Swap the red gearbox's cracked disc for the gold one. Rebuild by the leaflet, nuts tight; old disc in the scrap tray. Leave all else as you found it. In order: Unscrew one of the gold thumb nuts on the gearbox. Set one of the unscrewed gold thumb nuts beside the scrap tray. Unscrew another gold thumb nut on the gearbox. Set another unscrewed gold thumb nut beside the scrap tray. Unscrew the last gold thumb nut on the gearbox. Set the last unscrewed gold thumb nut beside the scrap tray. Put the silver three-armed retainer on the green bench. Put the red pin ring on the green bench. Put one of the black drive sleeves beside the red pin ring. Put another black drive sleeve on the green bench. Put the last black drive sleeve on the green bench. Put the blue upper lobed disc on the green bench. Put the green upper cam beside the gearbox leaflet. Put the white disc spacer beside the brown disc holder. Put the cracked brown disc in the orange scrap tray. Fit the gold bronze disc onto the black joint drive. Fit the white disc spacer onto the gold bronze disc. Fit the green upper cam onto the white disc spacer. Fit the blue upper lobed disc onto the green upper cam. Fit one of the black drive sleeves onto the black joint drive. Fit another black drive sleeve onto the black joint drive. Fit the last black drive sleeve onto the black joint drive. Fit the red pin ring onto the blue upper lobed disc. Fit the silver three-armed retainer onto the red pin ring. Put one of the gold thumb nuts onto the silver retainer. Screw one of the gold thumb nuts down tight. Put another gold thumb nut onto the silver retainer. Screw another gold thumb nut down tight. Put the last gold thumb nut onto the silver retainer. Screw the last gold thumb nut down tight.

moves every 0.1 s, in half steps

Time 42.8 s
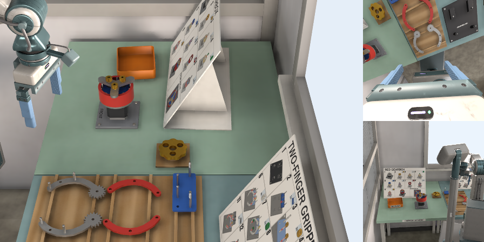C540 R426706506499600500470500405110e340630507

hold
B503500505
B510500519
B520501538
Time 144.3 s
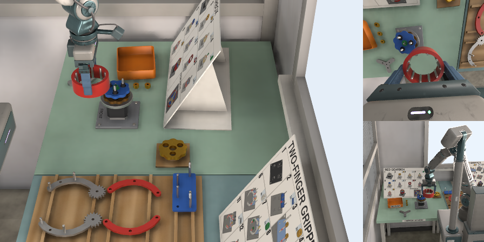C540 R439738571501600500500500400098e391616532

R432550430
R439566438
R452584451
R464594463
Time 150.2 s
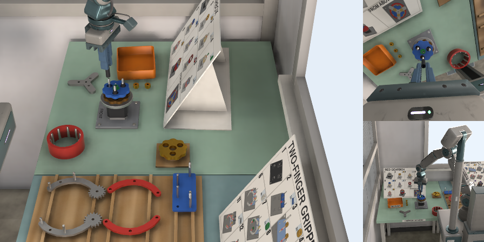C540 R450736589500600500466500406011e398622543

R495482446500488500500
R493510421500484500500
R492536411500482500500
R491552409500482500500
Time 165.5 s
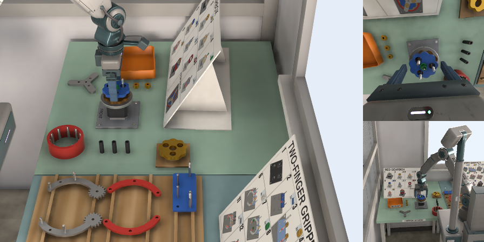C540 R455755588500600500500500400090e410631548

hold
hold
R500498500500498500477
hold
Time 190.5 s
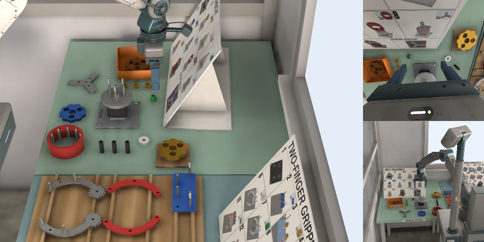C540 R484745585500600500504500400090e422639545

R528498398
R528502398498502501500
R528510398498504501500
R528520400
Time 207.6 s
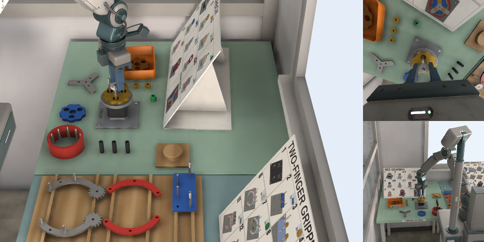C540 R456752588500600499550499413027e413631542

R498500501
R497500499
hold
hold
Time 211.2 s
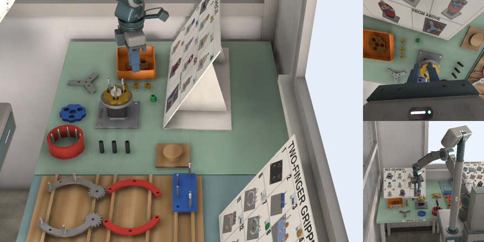C540 R470744598500600499528499404023e417637547

R561572540502538499500
R544580531502536499500
R529582520501532497500
R516566509501520497500
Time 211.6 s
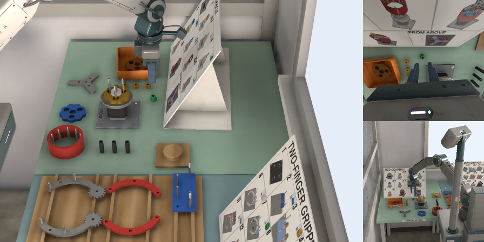C540 R480760605500600500502500400023e425652556

R506542503
R502518499500502500500
R499506498
hold
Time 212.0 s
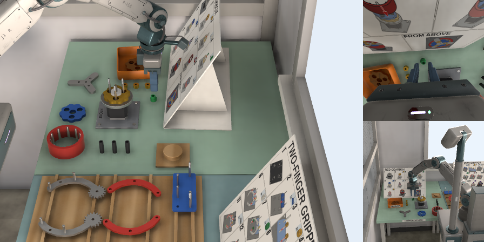C540 R481766605500600499498499400023e427656558

hold
hold
R500508500
R500516500502500499500
R500524500
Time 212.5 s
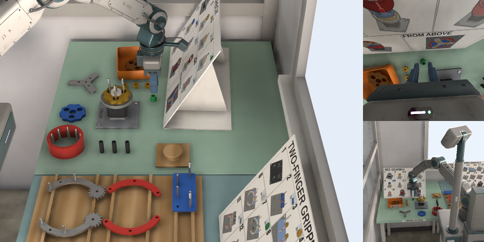C540 R481768605500600500498500400023e427656558

R500524500
R500524500
R500522500
R500520500
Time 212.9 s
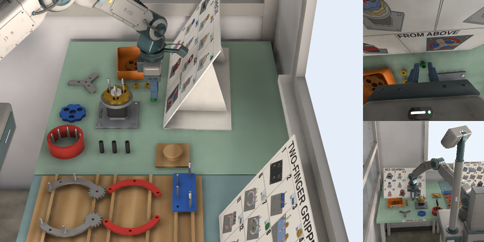C540 R481773605501600500498500400023e428659559

R500518500
R500510500
hold
hold
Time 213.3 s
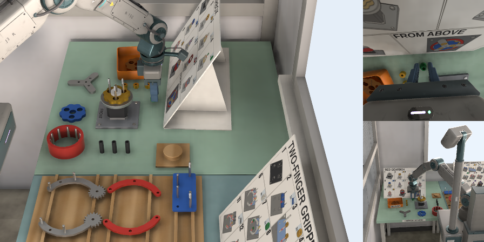C540 R481775605501600500498500400023e429661560

R500500500500500500485
hold
hold
hold
R500500500500500500495
hold
R500500500500500500504
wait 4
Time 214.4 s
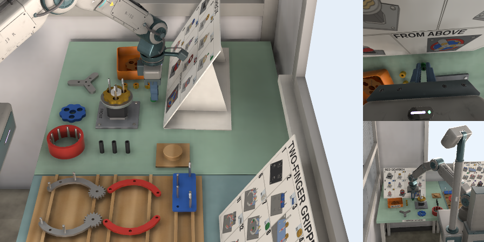C540 R481775605501600500498500400012e429661560

R502486499500498500500
R499470498500496500500
R496444497500490500500
R494424497500482500500
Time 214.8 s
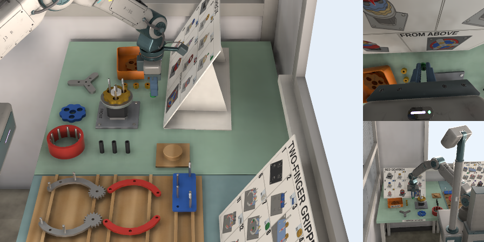C540 R481769605501600500502500400012e428657558

R489410492500476500500
R481404486498472501500
R467408477498470501500
R456416469500470500500
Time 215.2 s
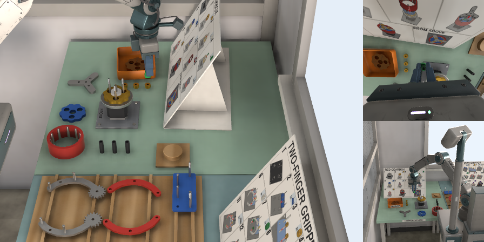C540 R477749602501600500522500402012e421643551

R442434461500472500500
R429454454499472503500
R427482451499474503500
R432504455498476501500
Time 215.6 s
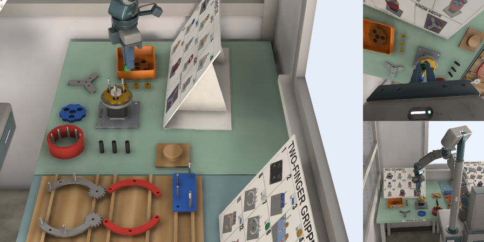C540 R463739593501600501542500409012e412630541

R453518469498486501500
R475520484
R492516493
R496506497500500500500
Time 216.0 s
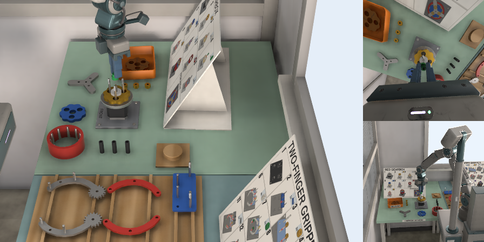C540 R456743588500600500547500412012e409627539

hold
hold
hold
R502502499
R502506499500502500500
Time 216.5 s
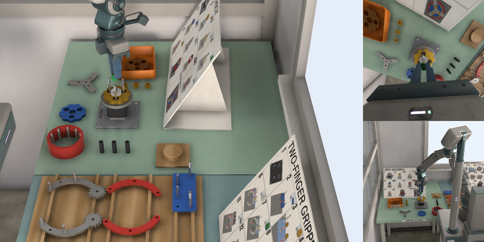C540 R456743588500600500547500412012e409627539

R503510501
R501510502500502500500
R500508500
R499508498
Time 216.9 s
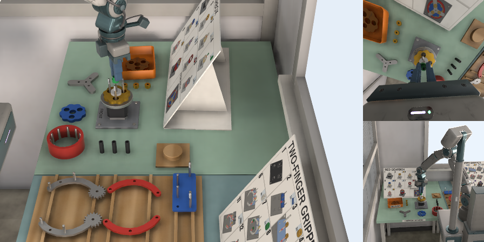C540 R456745588500600500546500411012e410628540

R499510498
R500510500
R502510499
R502510499
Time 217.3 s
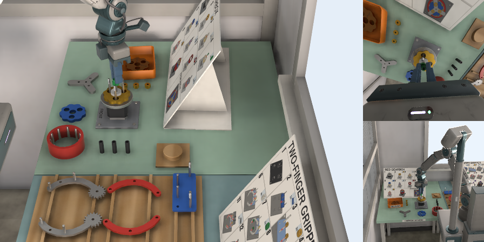C540 R456747588500600500546500411012e411629541

R500510500
R500508500
R500508500
R500506500
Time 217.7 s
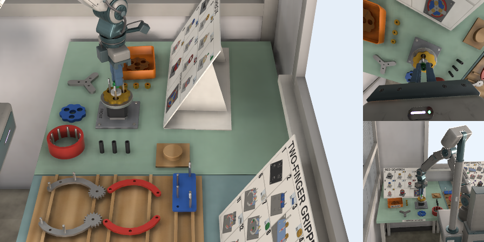C540 R456749588500600500546500411012e412630542

R500504500
R502504499
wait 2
R500504500
hold
R498504501
hold
R497504499
hold
R499504498
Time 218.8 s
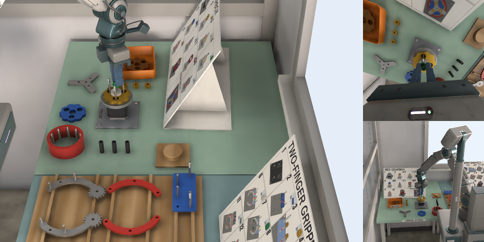C540 R456749588500600500546500411012e412630542

R501504497
hold
R502504499
R502506499
hold
R500510500
R500514500
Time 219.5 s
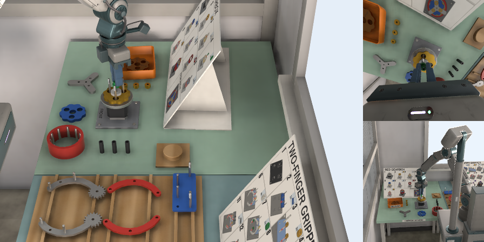C540 R456749588500600500546500411012e412630542

R500518500
R500500500
hold
hold
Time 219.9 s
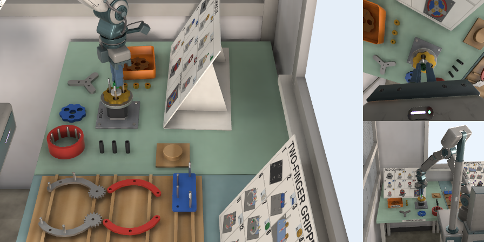C540 R457750588500600500546500411012e412630542

hold
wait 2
R499500498
hold
R498502496
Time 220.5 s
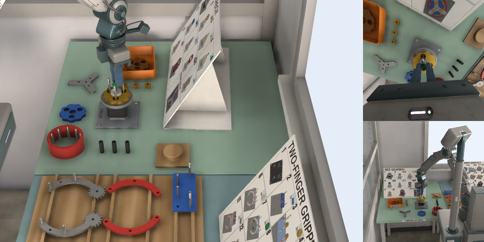C540 R456750588500600500546500411012e412630542

hold
R499500498
hold
R497500499
hold
R496500500
R495500498
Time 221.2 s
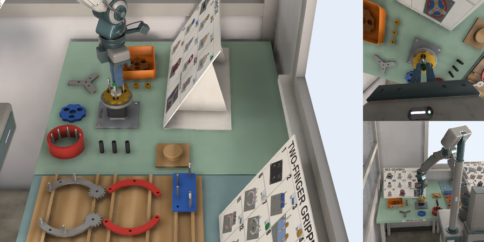C540 R456750588501600500546500411012e412630542

hold
R497500495
hold
R498502496
R499502498
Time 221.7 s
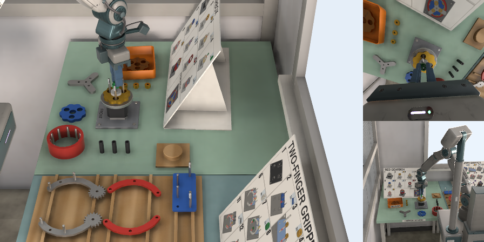C540 R456750588501600501546500411012e412630542

hold
R497504499
R497508499
R497510499
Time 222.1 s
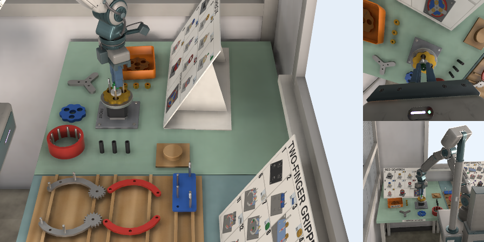C540 R456751588501600500546500411012e412630542

R497510499
R499510498
R499510498
R497508499
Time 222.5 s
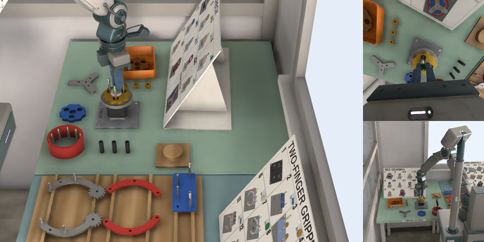C540 R456753588501600500546500411012e413631543

hold
hold
R499502498499500503511
hold
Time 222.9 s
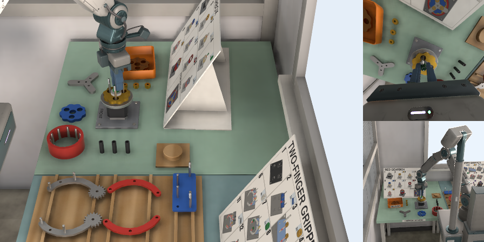C540 R456753588500600500546500411023e413632543

R499502498500500500500
hold
hold
R500490500
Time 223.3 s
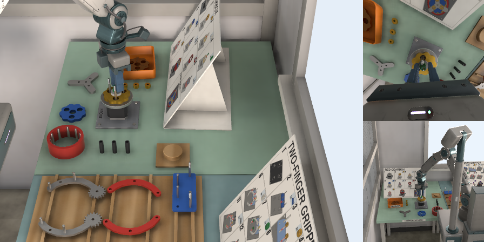C540 R456753588500600500546500411023e413632543

R500478500
R497462499
R497452499500500500540
R487452501500506500540
